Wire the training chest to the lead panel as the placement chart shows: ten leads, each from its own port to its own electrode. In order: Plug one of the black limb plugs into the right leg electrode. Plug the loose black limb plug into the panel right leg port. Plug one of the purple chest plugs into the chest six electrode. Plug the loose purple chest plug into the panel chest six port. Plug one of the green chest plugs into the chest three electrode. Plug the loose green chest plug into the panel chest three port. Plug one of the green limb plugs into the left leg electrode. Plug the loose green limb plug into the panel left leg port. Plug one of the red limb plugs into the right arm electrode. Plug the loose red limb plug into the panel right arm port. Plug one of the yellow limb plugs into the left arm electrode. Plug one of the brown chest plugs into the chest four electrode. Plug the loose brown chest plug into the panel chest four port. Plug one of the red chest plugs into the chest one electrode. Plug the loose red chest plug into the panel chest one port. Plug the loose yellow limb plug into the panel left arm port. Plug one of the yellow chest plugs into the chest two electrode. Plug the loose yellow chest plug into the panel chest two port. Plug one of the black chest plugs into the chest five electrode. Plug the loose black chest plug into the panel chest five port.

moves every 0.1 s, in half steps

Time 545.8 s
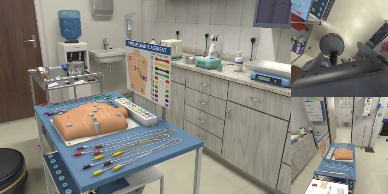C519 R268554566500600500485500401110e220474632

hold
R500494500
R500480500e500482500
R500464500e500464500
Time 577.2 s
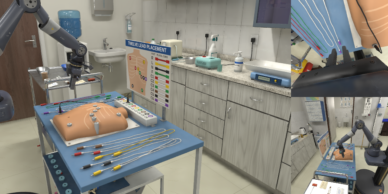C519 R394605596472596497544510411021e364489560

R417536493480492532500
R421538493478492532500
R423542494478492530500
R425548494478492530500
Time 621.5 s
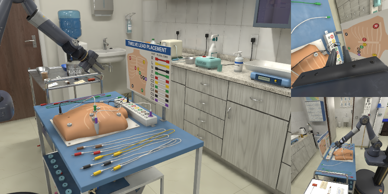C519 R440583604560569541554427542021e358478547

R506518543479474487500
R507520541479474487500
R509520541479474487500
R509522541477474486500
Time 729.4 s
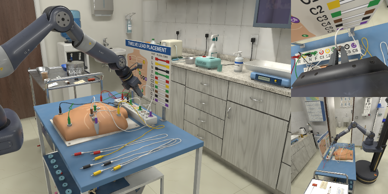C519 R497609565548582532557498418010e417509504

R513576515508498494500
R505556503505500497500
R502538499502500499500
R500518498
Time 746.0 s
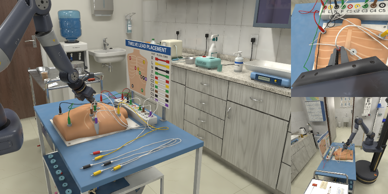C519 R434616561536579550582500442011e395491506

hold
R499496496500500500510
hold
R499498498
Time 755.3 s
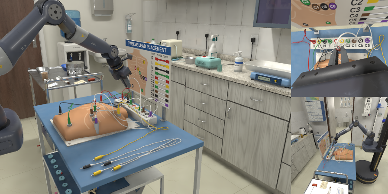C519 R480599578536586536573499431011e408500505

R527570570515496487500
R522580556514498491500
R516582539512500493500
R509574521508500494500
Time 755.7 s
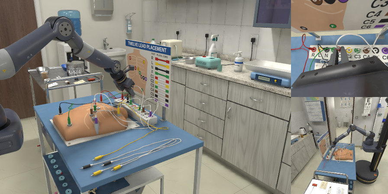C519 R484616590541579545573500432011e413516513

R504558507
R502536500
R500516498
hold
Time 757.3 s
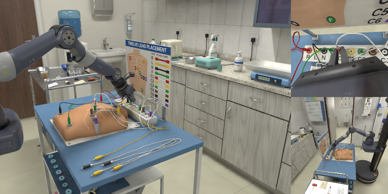C519 R485624592542579545574500432011e415525516

R499514498
R499508498
hold
R501498496
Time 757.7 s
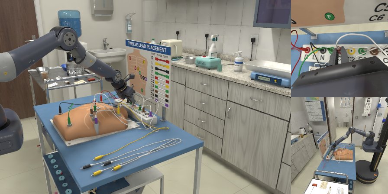C519 R485626592542579545574500432011e415526517

R500498492
R500496492
R499496494
hold
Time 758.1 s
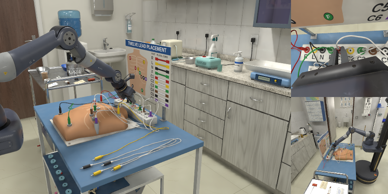C519 R485626591542579545574500432011e415526516

R499504498
R500506498
R500506500
R500506498
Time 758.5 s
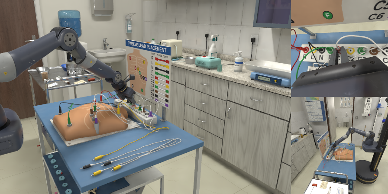C519 R485627591542579545574500432011e415527516

R500504498
hold
hold
hold
R499518498
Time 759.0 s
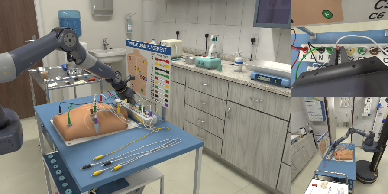C519 R485627591542579545574500432011e416527517

R499534496
R499532496
R497530495
R499532496
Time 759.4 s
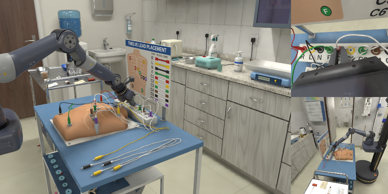C519 R485629591543577547574500432011e416529517

R499528496
R499514496
R499498496
R499494496
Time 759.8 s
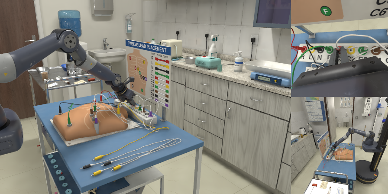C519 R485629591542578546574500432011e416529517

hold
hold
R499494496500500500510
hold
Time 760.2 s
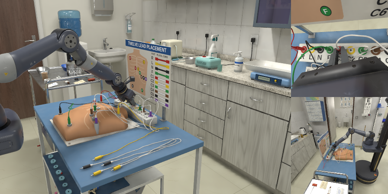C519 R485629591542579545574500432016e416528517

hold
hold
hold
hold
R496478493
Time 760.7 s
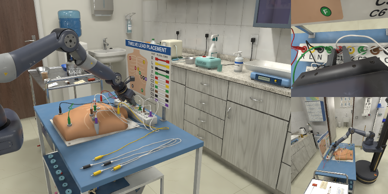C519 R485629590542579545574500432021e416528517

R491456486496500501500
R488434474491498504500
R482424463486496505500
R480418444482496506500
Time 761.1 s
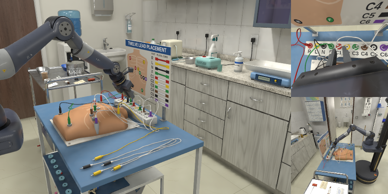C519 R481614584539583540575496434021e413516513

R476420427479496509500
R474434412476498513500
R472448401474500514500
R474462391472502516500
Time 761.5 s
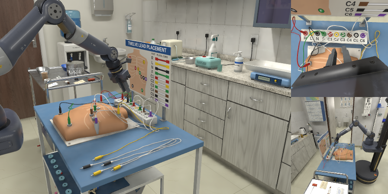C519 R477602568532591527576492436021e409500504

R474472385469502517500
R474486385468502521500
R474496383468504523500
R476506385470506524500
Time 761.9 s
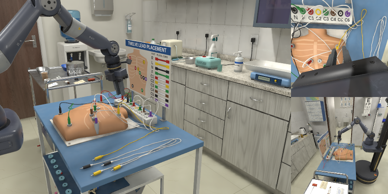C519 R471598543518598505576489436021e408492496

R477512388470506524500
R480516393469506526500
R481522397471506526500
R481526399473508527500
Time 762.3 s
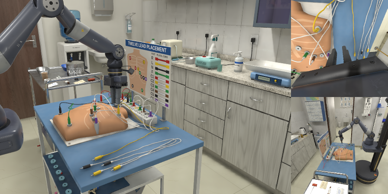C519 R467602517497598480575489435021e412493491

R482528403473510528500
R483532406475510529500
R482536409477508529500
R482540411477510529500
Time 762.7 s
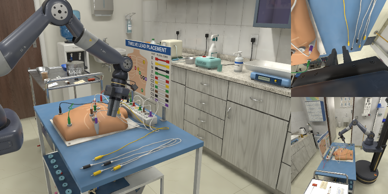C519 R463609500477591466573493432021e421500489

R483544414477512529500
R485548416479512530500
R484550420481512528500
R486554431483510527500
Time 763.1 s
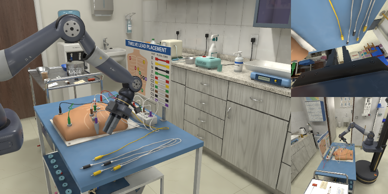C519 R460619481454577455567497426021e432514485

R488550448489508522500
R490542465492506515500
R494532480494502507500
R497518493497500503500
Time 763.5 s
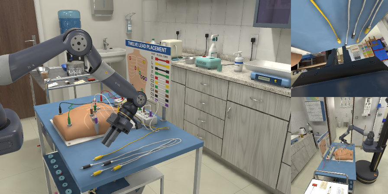C519 R458629473443567452564500423021e438526482

hold
hold
hold
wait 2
R498498501
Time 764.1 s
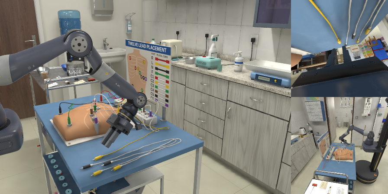C519 R458629473443567452564500423021e439527482

hold
hold
hold
R489508487
R477516476498502501500
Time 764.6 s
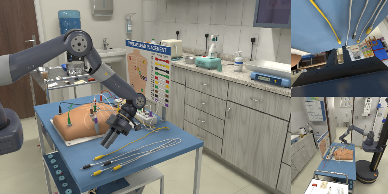C519 R457631472443567452564500423021e439527482

R470526470494502507500
R470532472494502509500
R478532480494502507500
R490526489
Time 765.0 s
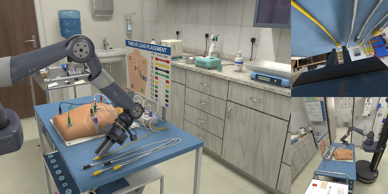C519 R452637467439561450563500422021e441532481

R497518497
R498512500
R500508500
R500506500500500500479
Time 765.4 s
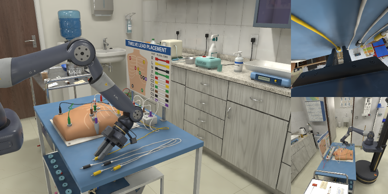C519 R452640467438561450563500422020e441535481

hold
R498502500502500499500
hold
R498502500
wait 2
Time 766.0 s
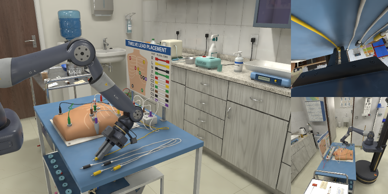C519 R452640467439561450563500422010e441535481

R498482501501500496500
R499458504500498492500
R501434513499498485500
R500420525501496480500
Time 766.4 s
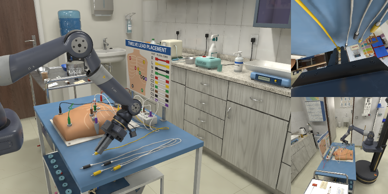C519 R452632468443565450564496423010e438526482

R503412540500492473500
R504412554501490471500
R505420567503488470500
R507428576508486467500
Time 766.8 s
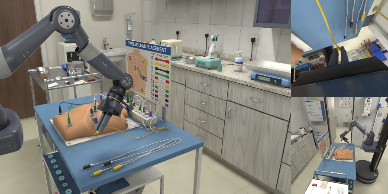C519 R453614480462576447567483428010e425505487

R507438582510486467500
R508444588512488468500
R509452593514488466500
R509458593516490467500
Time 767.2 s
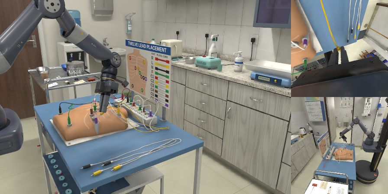C519 R455601499488587451568471432010e412493492

R511460601518490469500
R510466603520490470500
R512470608521492470500
R511474609523494473500
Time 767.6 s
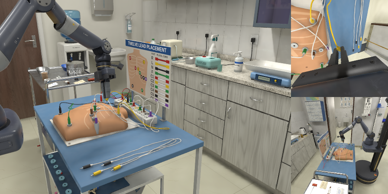C519 R457594522512593464565465433010e402488497

R513480608524496475500
R513484610524496475500
R513488612526498477500
R513494612527498480500
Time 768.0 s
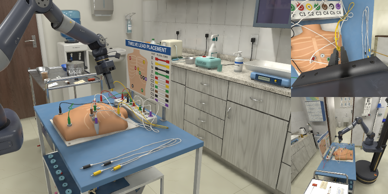C519 R460590547530594482560466428010e397490503

R515500610527498480500
R515504610529500482500
R515508610528500484500
R516514607528500486500
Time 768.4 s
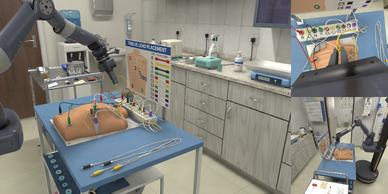C519 R463591572543590501557474422010e396497511

R516522607528500488500
R517530603527500490500
R515542600527502490500
R515554594527502492500
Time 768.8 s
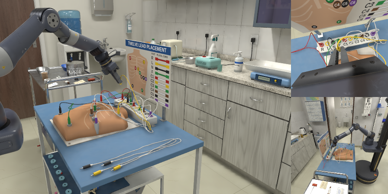C519 R467598596550585518554486417010e398510521

R514566581524502493500
R515576567522502495500
R512578546517502498500
R509570525512504501500
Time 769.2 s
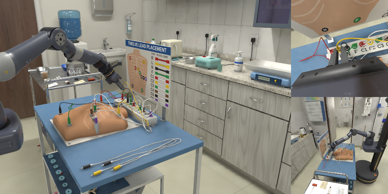C519 R469612611553580529552496415010e400529529

R506554510
R504540501
R501518496502500500500
hold
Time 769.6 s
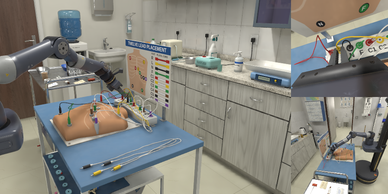C519 R470623614553579531551500414010e401538530

hold
R500498498
hold
hold
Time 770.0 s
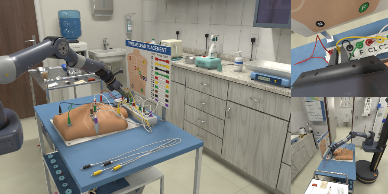C519 R470623614553579532551500414010e401538530

hold
hold
R499496496
hold
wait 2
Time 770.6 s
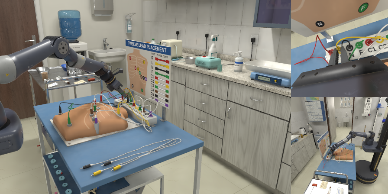C519 R470623613553579532551500414010e401537530

R500504498
R502510500
R502512500
R500510498
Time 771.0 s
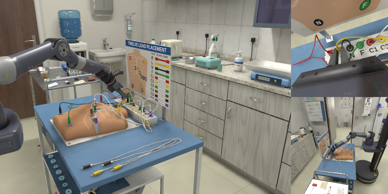C519 R471625614553579531551500414010e401539530

R499508498
R500506498
R500506500
R500506498
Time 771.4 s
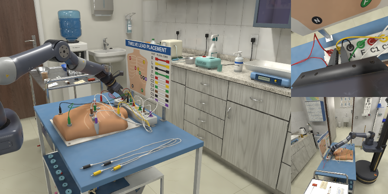C519 R471627614553579532551500414010e402541530

R502504499
hold
hold
R501522496
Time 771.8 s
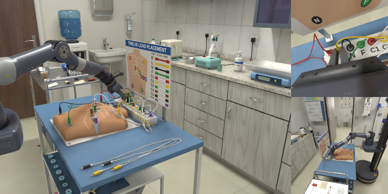C519 R471627614553579531551500414010e402542530

R499538496
R499538496
R497538495
R499532496
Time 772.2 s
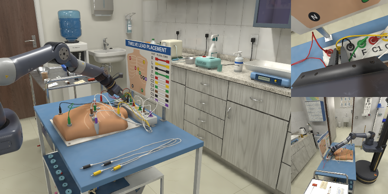C519 R471629614554577533551500414010e402544531

R499528496
R499514496
R499498496
R499494496
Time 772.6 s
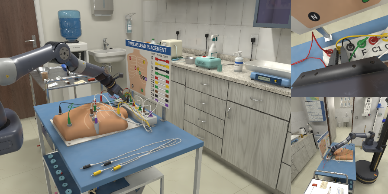C519 R471629614553578532551500414010e402543531

hold
R499494496500500500500
hold
R499494496500500500511
hold
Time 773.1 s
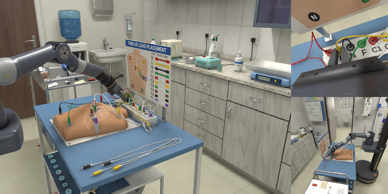C519 R471629614553579532551500414013e402543531

hold
hold
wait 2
R495478495
R492454490496498499500
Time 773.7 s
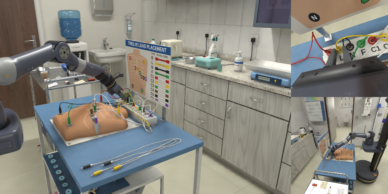C519 R471629614553579531551500414021e401541530

R490428483492496498500
R486418472488494499500
R485408457484494500500
R485410443481494502500
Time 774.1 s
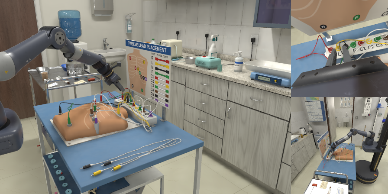C519 R468611608552581527555492417021e399524527

R486414427479494501500
R488426413477494503500
R488440403476496505500
R490448397474498506500
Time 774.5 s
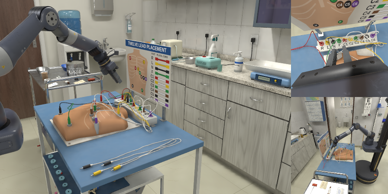C519 R465595590550585516559480421021e396504518

R491458389471498508500
R492470385473498510500
R493478381472498512500
R495486382471500512500
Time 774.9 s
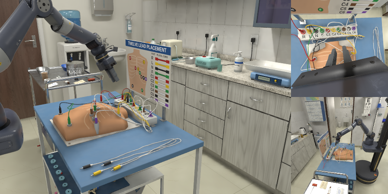C519 R463587566544590499562469428021e395492507

R495494382470500513500
R496500380472500516500
R498504380473502518500
R498510380473504520500
